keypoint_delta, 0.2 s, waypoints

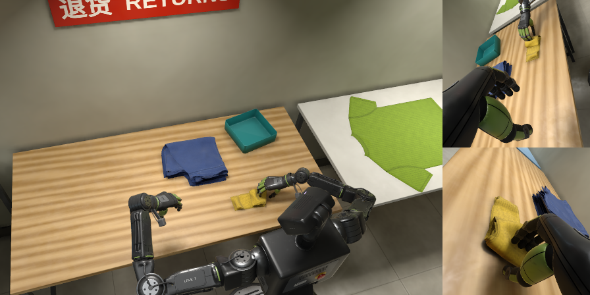R 348 1647 1078, -24 97 0, -97 -24 1, 39, tips 15 20 125, 21 74 126, 4 73 125, -12 74 122, -28 76 109. L -99 1410 817, 6 100 6, -74 9 -67, 59, tips 15 -10 125, 21 -84 125, 4 -84 125, -13 -85 121, -28 -87 110. Base. Camera 1673, 6 77 64, 100 -8 0

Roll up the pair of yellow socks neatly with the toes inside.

R500504500504501500496499500i501499499m499501500r500500500l500500500 L500501500496499498504499502t500500500i500501500m500502500r500500500l500501500 B501500500
